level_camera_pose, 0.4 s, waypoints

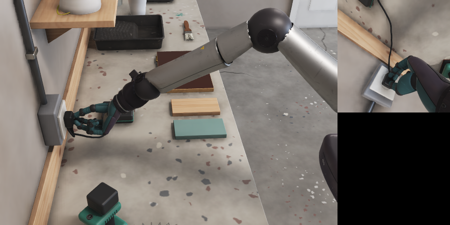R -259 683 859, -100 1 -5, 1 100 1, 6, tips 13 36 123, 24 57 125, 7 57 125, -10 40 66, -22 39 60. Camera 875, 0 61 79, 100 -1 0
R435671465400501495501600501006t500500500i500500500m500500500r500500500l500500500

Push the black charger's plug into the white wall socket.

R434671465400501495501600501012t507498502i500502501m500504502
